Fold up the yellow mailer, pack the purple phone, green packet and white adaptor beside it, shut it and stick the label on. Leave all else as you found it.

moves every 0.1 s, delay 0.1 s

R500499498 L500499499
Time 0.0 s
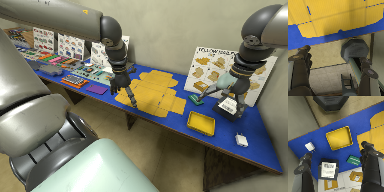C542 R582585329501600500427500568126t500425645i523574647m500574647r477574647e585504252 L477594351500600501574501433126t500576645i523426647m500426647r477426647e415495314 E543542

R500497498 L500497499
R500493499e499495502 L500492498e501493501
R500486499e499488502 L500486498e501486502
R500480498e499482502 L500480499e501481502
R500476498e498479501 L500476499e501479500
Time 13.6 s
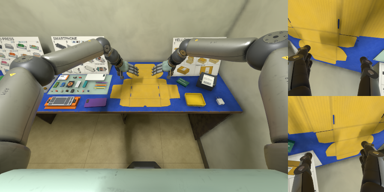C552 R538635409477588542403477495126t500425645i523574647m500574647r477574647e589541317 L470635409524588542403523506126t500576645i523426647m500426647r477426647e414558318 E500552

L499499499
hold
R500501498 L500501499
R501506498 L499506498
R502514498 L499514498
R502523498 L497523498
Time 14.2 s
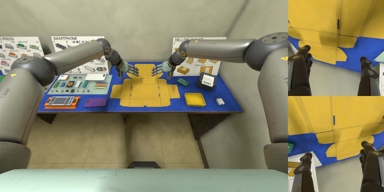C552 R538638409477588542403477495126t500425645i523574647m500574647r477574647e589543317 L470638409524588542403523506126t500576645i523426647m500426647r477426647e414560318 E500552

R502529497 L497529498500499500500
R503531497501499500500 L497530497
R503526497 L498526497
R502518497 L498518497
R501510498e498515501 L499510498
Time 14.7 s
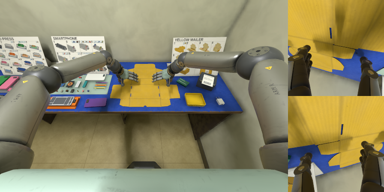C552 R540653408477588542403477494126t500425645i523574647m500574647r477574647e588553318 L468653409523588542403523505126t500576645i523426647m500426647r477426647e415568317 E500552

hold
hold
hold
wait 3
R499499498 L499498497
hold
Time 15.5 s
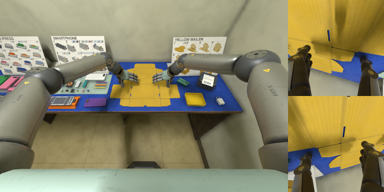C552 R540653408477588542403477494126t500425645i523574647m500574647r477574647e589554318 L468654409523588542403523505126t500576645i523426647m500426647r477426647e415568317 E500552

hold
hold
R500499499
L501499499
L501500499
R500499499 L500500499
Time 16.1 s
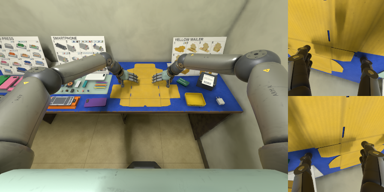C552 R539653408477588542403477494126t500425645i523574647m500574647r477574647e589554318 L468654408523588542403523505126t500576645i523426647m500426647r477426647e415568317 E500552

L500500499
R500500499 L500500500
hold
R500499499 L500500499
hold
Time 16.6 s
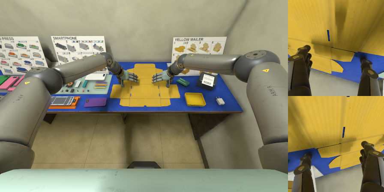C552 R539654408477588542403477494126t500425645i523574647m500574647r477574647e588554318 L468654409523588542403523505126t500576645i523426647m500426647r477426647e415568317 E500552

hold
R500499497 L500500497
R500499494 L500500494
R500499490 L500500489
R500498485 L500500485
R500498480 L500500479
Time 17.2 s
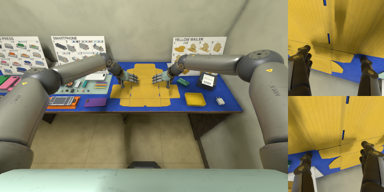C552 R539654404477588542403477494126t500425645i523574647m500574647r477574647e592553317 L468654405523588542403523505126t500576645i523426647m500426647r477426647e412569316 E500552

R500499477 L500500475
R500500473 L500500473500500499500
R501499472 L500500472
R501499472e512494494 L499500472
R500499474 L499500473t500499500
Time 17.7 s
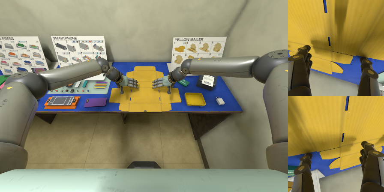C552 R539654391477587543403477494126t500425645i523574647m500574647r477574647e601551313 L468654392523588542403523505126t500576645i523426647m500426647r477426647e401570311 E500552

R500499473 L500500472
R500500473 L500500472e487499492
R500499473 L500500472
R501499473 L500500473
R501499473 L500500473
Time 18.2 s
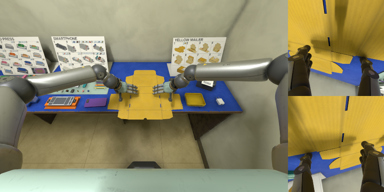C552 R540654376477588542403477494126t500425645i523574647m500574647r477574647e608550309 L468655378523588542403523505126t500575645i523426647m500426647r477426647e394570306 E500552

R500499476 L500500475t500500501
R500499482e504497497 L500500481
R500500488 L500500488
R500500494 L500500494
hold
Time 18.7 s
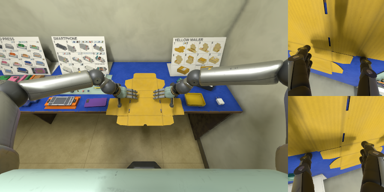C552 R540654368477588542403477494126t500425645i523574647m500574647r477574647e611549307 L469654370523588542403523505126t500576645i523426647m500426647r477426647e390570303 E500552

hold
hold
R500491499t500503500i500497500m500497500r500497500 L500495499t500496500i500504500m500504500r500504500
R500483496500498500500t500507500i500493500m500493500r500493500 L500490499t500493499i500507500m500507500r500507500
R501477489502494500500t500509500i500491500m500491500r500491500 L501483501500501500500t500490499i500509500m500509500r500509500
R503478479504490499500t500510500i500490500m500490500r500490500 L503479502500504501500t500490499i500510500m500510500r500510500
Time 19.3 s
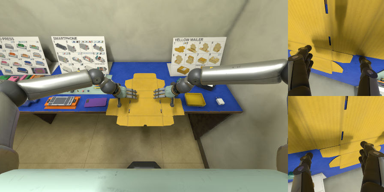C552 R540649367476587542403477492121t500430645i523568647m500568647r477568647e614546304 L469652369523588542403523505121t500570646i523432647m500432647r477432647e390568303 E500552

R504482468506485498500t500509500i500490500m500490500r500490500e526501478 L507482505500509502500t500491500i500510500m500510500r500510500
R505489461508481497500t500508500i500489500m500489500r500489500 L510490509499513504500t500493500i500511500m500511500r500511500
R506494458509479497500t500506499i500489499m500489499r500489499e532513468 L512496512499517505500t500494500i500511500m500511500r500511500
R505495458509478498500t500506499i500489499m500489499r500489499e533517462 L514498513499520505500t500494500i500511500m500511500r500511500
R504495457510479498500t500507500i500490500m500490500r500490500e530514461 L514499513499520505500t500493500i500511500m500511500r500511500e523492516
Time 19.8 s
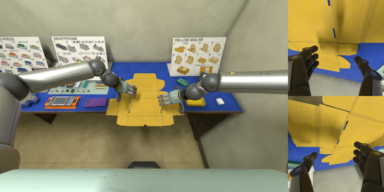C552 R542643349466583544410485459092t500441645i523552647m500552647r477552647e630550288 L473646374526590535405517527093t500558646i523448647m500448647r477448647e396564309 E500552

R503496458512479496500t500508499i500489500m500489500r500489500e525512464 L514499513500520505500t500492500i500504500m500504500r500504500e525492516
R497501463513480495500t500509499i500489500m500489500r500489500e518517470 L514499513500521504500t500491500i500504500m500504500r500504500e523492513
R491508469514481494500t500510500i500489500m500489500r500489500e510520480 L513500513500521503500t500491500
R485515475515482492500t500510500i500495500m500495500r500495500e503521494 L513500514500520502500t500497500i500504500m500504500r500504500
R480520478516482490500t500510500i500496500m500496500r500496500e497526503 L513500514500520502500t500502499i500501500m500501500r500501500
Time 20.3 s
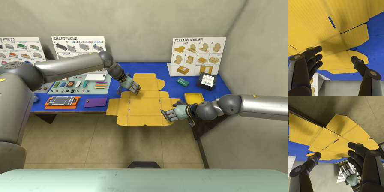C552 R540644330456576548432506427066t500452645i523536646m500536646r477536646e638559275 L481647382531592523422511561074t500548646i523456647m500456647r477456647e409560316 E500552

R478521479517483490500t500510500e494531505 L513500513500521502500t500499499
R478519479517483490500t500501500e492532505 L513499513501521501500i500501500m500501500r500501500
R478521478518483489500t500508499i500494499m500494499r500494499e489538505 L513499512501521500500t500489500i500505500m500505500r500505500
R479520480518484489500t500502500i500499500m500499500r500499500e487542502 L513499512501520500500t500499500i500499500m500499500r500499500
R481520482516486488500e485543501 L512502511501517500500t500499500i500498500m500498500r500498500
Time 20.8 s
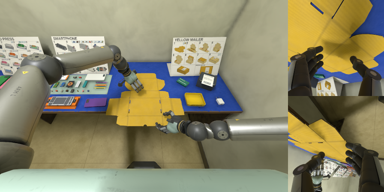C552 R528655319454569556461541417051t500462645i523531646m500531646r477531646e634577277 L489646389536593510451509587067t500544645i523460647m500460647r477460647e426557321 E500552

R483518487515488489500t500502501e483538504 L509504508501513500500
R487513498511491493500t500502500 L504506504501508500500
R491507510507494496500 L501508501
R495502518 L500510499
R498500521501499499500 L499511499
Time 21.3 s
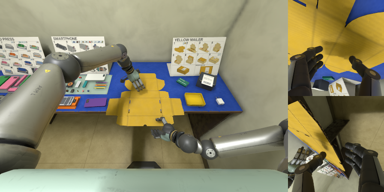C552 R521662318453564561483561422050t500465645i523532646m500532646r477532646e628587280 L492650392537593505467508594070t500545645i523457647m500457647r477457647e435559323 E500552

R499500517 L499510499
R499500511 L499509498
R499499504 L499507498
L500506498
L500504498
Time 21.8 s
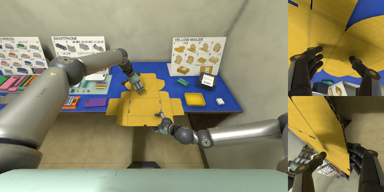C552 R521663325454564561483561423050t500465645i523532646m500532646r477532646e627585282 L492655392537593505466508594070t500545645i523457647m500457647r477457647e437562322 E500552

L499502498
L499501499
hold
hold
Li500501500
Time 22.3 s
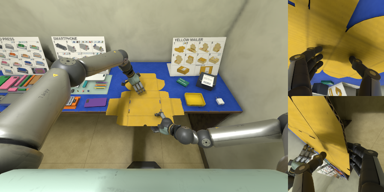C552 R521663325454565561483561423050t500465645i523532646m500532646r477532646e627585282 L492656392537593505467508594070t500545645i523457647m500457647r477457647e437563323 E500552

hold
R500497499
R500494499
R499487500
R499478501499500500500
R499470502497499500500
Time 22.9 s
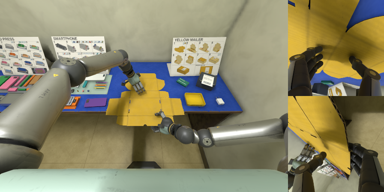C552 R521659325454565561483561422050t500465645i523532646m500532646r477533646e629582282 L492656392537593505467509594070t500545645i523457646m500457647r477457647e437563323 E500552

R498464504496499500500e505466510
R498462508495499499500e502461515
R498462511494498498500
R499462514493499498500
R499464517493499498500
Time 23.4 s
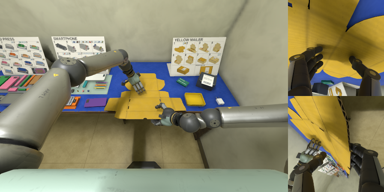C552 R521640330453570554486555417050t500465645i523533646m500533646r477535647e629563288 L492656392537593504467509594070t500545645i523457646m500457647r477457647e438563323 E500552

R499466520493499497500
R499467524492499497500r500497500 Li500501501
R498469527492499497500e486467514
R498471529492499497500r500496499e486471513
R498473531491499497500r500495499e484474513
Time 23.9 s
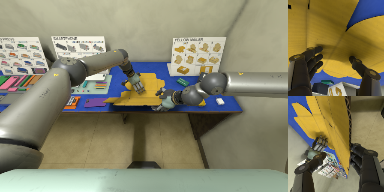C552 R521622342455578544490544411050t500465645i523533646m500533646r477535647e623545296 L492655392537593504467509594070t500545645i523457646m500457647r477457647e438563323 E500552

R498476533491499497500
R498479534492499497500r500495499 Li500501501
R498482535492499497500
R498484536492499497500
R498488537493498497500r500496500 Li500501501
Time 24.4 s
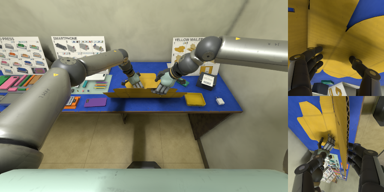C552 R521611360459586529494529405050t500465645i523533646m500533646r477533646e612536304 L492656392537593504467509594070t500545645i523457646m500457647r477457647e438563323 E500552

R498491534494499498500
R498494526495499499500
R499497514r500498500
R500499502r500499500
R501502487503501500500e507500496
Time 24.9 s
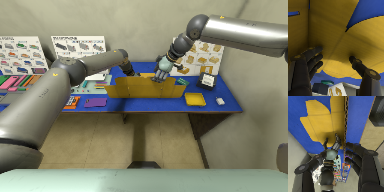C552 R520608373461590520497521402050t500465645i523534647m500533646r477531647e604534308 L493656392537593504467509594070t500545645i523457647m500457647r477457647e438563322 E500552

R501505471506502501500r500500499e520502488
R501510457509502502500r500501500
R501516449510502503500
R501521449510501504500
R501526452511501505500
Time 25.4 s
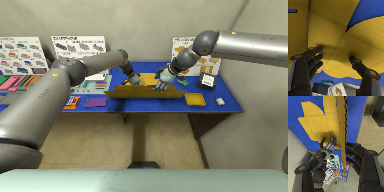C552 R521614355459585534493534406050t500465645i523533646m500533646r477532647e619540299 L492656392537593505467509594070t500545645i523457647m500457647r477457647e437563323 E500552

R501524461509501504500
R500517473506501503500
R499510484504501502500r500501500e506509495 Li500501500
hold
hold
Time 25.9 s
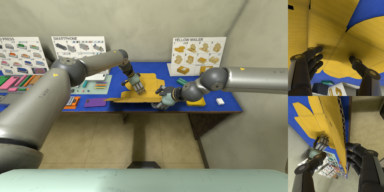C552 R521624339455577545489545411050t500465645i523533646m500533646r477533647e625548294 L492656392537593505467509594070t500545645i523457647m500457647r477457647e437563323 E500552

hold
Rr500499500 Li500501500
hold
hold
R499500500
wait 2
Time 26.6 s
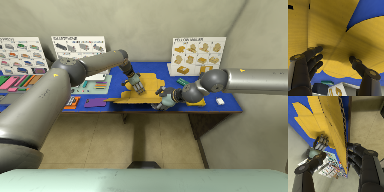C552 R521624340455577545489545411050t500465645i523533646m500533646r477534647e625548294 L492656392537593505467509594070t500545645i523457647m500457647r477457647e438563323 E500552

Li500501500
hold
R499501497 L499496499t500502500i500499500m500498500r500498500
R500505494501500500500 L499487499i500498500
R500511490503500500500 L499476497500499500500
R500518484505501501500 L499467493499497501500
R500524481506501502500 L498467486496491503500
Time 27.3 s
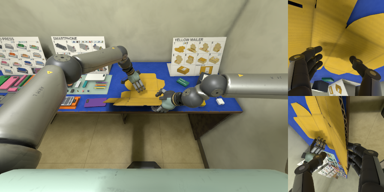C552 R521629336454575548488548413050t500465645i523533646m500533646r477533647e627553292 L492647391536593505464509593073t500546645i523455647m500455647r477456647e433557322 E500552

R500526481506501502500 L498474479493485505500
R500529482505501501500 L498482474492481506500
R499530485505501501500e507532487 L498487472491479507500
R499531488505501502500e505531486 L497489472492478507500
R501531490505501502500e501531487 L498491472493477508500e499493501
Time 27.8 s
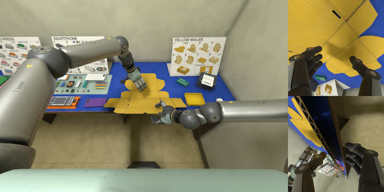C552 R521645328453569555485556418050t500465645i523533646m500533646r477533647e630570286 L491638378524597503433515573073t500546645i523455646m500455647r477455647e427552322 E500552

R501530492505501501500 L498497473494477507500e501490500
R500530494505501501500e495529493 L499505475495477507500e504491500
R500526496504501501500 L499515478497476506500e504497501
R500519496 L500521481498476505500
R498508498502500500500 L500522483500476505500
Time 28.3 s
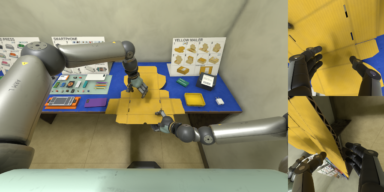C552 R521661325454565560483560422050t500465645i523533646m500533646r477533647e628583282 L491644366511599503407510535073t500546645i523455646m500455647r477455647e427551322 E500552

L500525482500476505500
R499500499 L500524483501478504500e508509502
L500521487501483503500e509504502
L500519491501489502500
L500517496
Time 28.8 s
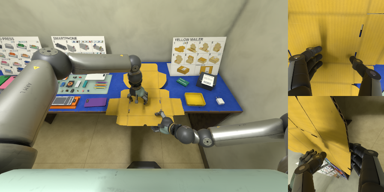C552 R521660325454564561483561423050t500465645i523533646m500533646r477533647e628584282 L491654359503600507400503501073t500546645i523455646m500455647r477455647e430555322 E500552

L498514498500498500500
L498510499
L499509498
hold
hold
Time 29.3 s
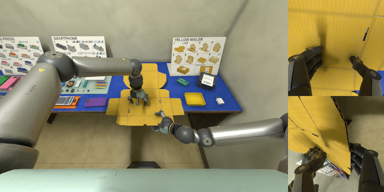C552 R521660326454564561483561423050t500465645i523533646m500533646r477533647e628584283 L491657360502600507400502499074t500547645i523456646m500455647r477455647e431557323 E500552

hold
Li500499502
R499497500
R499493500499500500500
R498487501496500499500 Li500498502
R497479503493500498500 Lt500499501
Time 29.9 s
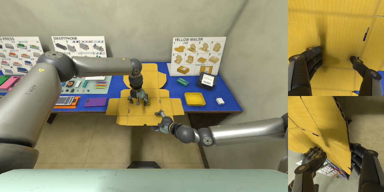C552 R521658326454565560484560422050t500465645i523533646m500533646r477534647e628581284 L492657360503600506400503499074t500547645i523456646m500455647r477455647e431557323 E500552

R497475507491500498500r500498499e498463520
R498473513488501499500r500496499e491456527
R499476518485503499500r500493498e485456530
R501481524482506498500r500491498 Li500497501
R501488529480508498500r500490498 L498509498
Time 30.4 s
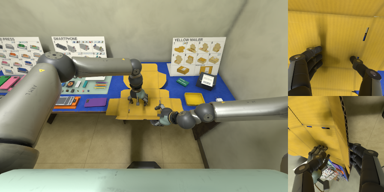C552 R521648332457577547483544412052t500465645i523533646m500535647r477539647e623563296 L491658360503600506400503499074t500547645i523456647m500455647r477455647e431558323 E500552

R502496532478511498500r500490498 Li500497501
R502503531479513498500m500497500r500489499
R502508526482513498500
R502510519486510499500m500497500r500490499
R501507511491507500500m500497500r500491499
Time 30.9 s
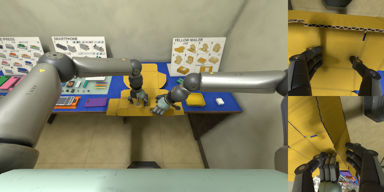C552 R522649345466591524466512407051t500465645i523533646m500534647r477534646e612557307 L492658360503600506400503499073t500546645i523455647m500455647r477455647e431558323 E500552

R502502500497504501500r500491499
R503495486502503503500
R507488477503504506500m500499500
R512481473499507511500m500501500r500495499
R517475479495511514500r500497500e539496462 Lt500501500
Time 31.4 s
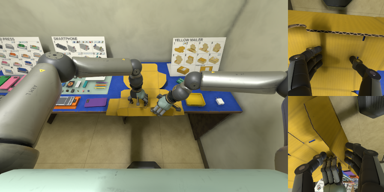C552 R525646339462589524458506410049t500465645i523533646m500532647r477528646e622558298 L492658360503600506400503499073t500546645i523455647m500455647r477455647e431558323 E500552

R520470491490514515500r500499500e533493463 Li500497501
R520470498485516516500m500501500r500504501e528494465
R517478498484518516500r500506501e523497468
R516488493484519515500
R514496489484519514500 L498509498
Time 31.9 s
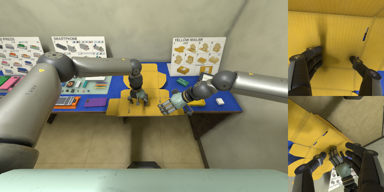C552 R534633335444580520436473428050t500465645i523533646m500533647r477530647e636555280 L491657360503600506400503499074t500547645i523455647m500455647r477455647e431557323 E500552

R514500487484519514500r500502500
R513501487484518514500
R513501487483518514500
R514501486482518513500
R514501486481517513500
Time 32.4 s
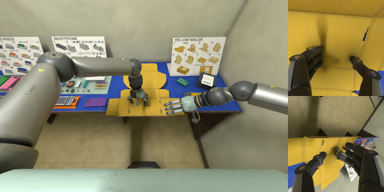C552 R541632328431570519429438466050t500465645i523533646m500533647r477533647e643558263 L491657360503600506400503499074t500547645i523455647m500455647r477455647e431557323 E500552

R513501487482515513500 Lt500501501i500496501
R510501489484513511500
R508501492488510508500
R504500496493505505500
R501500498497502502500
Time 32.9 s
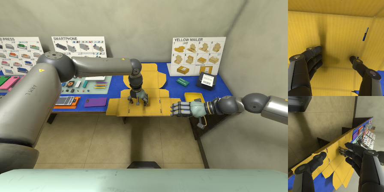C552 R547633322422560518439421503050t500465645i523533646m500533647r477533647e646559253 L491657360503600506400503499073t500546645i523455647m500455647r477455647e431557323 E500552

hold
hold
hold
R496507502498501501500 Li500495500
R492516505497502503500
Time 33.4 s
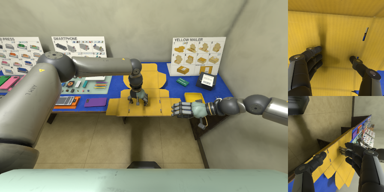C552 R547634322422559518441420506050t500465645i523533646m500533647r477533647e646559254 L491657360502600506400502499073t500546645i523455647m500455647r477455647e431557323 E500552

R488525509495503504500
R486529513494504504500
R488518519495503503500
R491503524497502502500e491504524 Lt500502500
R491494527e491498524
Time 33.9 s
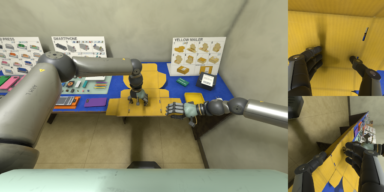C552 R542644331419556517446417516050t500465645i523533646m500533647r477533647e641565266 L491658360502600506400502499073t500546645i523455646m500455647r477455647e431557323 E500552

R489491528e490500524
R483492524499499500500t500501500
R477494517497499500500 Li500496501
R472497507494497498500
R469500498491495495500
